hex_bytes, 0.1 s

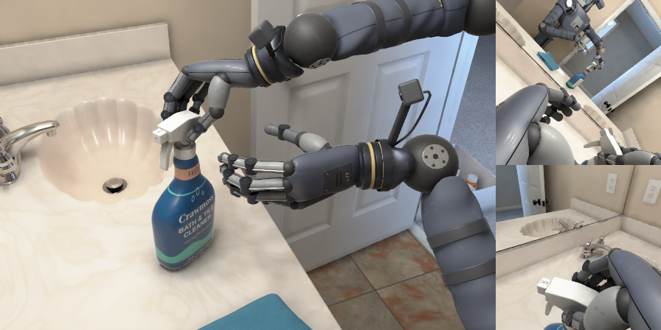R -96 415 642, -47 80 -36, -79 -20 58, 21, tips 16 27 124, 24 64 125, 4 62 125, -12 61 121, -27 58 109. L 5 388 558, -79 6 60, 61 0 80, 80, tips 15 1 124, 21 -95 125, 4 -95 125, -13 -95 122, -27 -92 108. Camera 663, 0 60 80, 100 0 0

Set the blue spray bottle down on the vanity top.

800800800800800800F1080080080080080080080080080080080080080080080080080080080080080028E800800800800800800800800800800800800800800800
